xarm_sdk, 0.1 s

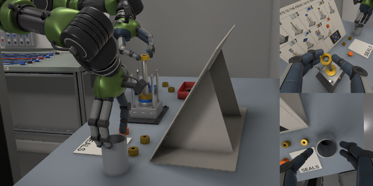R 564 -351 87, -1 -2 -100, -16 -99 2, 64, tips 0 -41 146, 12 40 147, -12 40 147. L 536 0 198, 62 -54 -57, -75 -61 -23, 22, tips 0 21 145, 12 -15 146, -12 -21 147. Base. Camera 836 -1016 387, -29 92 -28, 96 28 -5
right.set_servo_cartesian([564.3, -350.6, 86.7, 178.6, 0.3, -9.5])
right.set_gripper_position(431)
right.move_thumb(0.0, -41.1, 145.8)
right.move_index(11.5, 40.0, 146.5)
right.move_middle(-11.5, 39.8, 146.7)
left.set_servo_cartesian([536.2, 0.0, 197.6, -157.8, -51.9, -68.7])
left.set_gripper_position(146)
left.move_thumb(0.0, 20.9, 145.3)
left.move_index(11.5, -15.1, 145.8)
left.move_middle(-11.5, -20.7, 146.9)
base.move(0.0, 0.0, 0.0)

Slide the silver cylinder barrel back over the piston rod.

right.set_servo_cartesian([563.3, -350.8, 72.6, 178.6, 0.2, -9.5])
right.set_gripper_position(395)
right.move_thumb(0.0, -37.1, 145.8)
right.move_index(11.5, 36.0, 146.5)
right.move_middle(-11.5, 35.8, 146.7)
left.set_servo_cartesian([535.3, -0.1, 179.9, -157.8, -51.9, -68.7])
left.set_gripper_position(48)
left.move_thumb(0.0, 17.8, 144.3)
left.move_index(11.5, -15.0, 145.9)
left.move_middle(-11.5, -15.8, 145.0)
base.move(0.1, 0.0, 0.0)
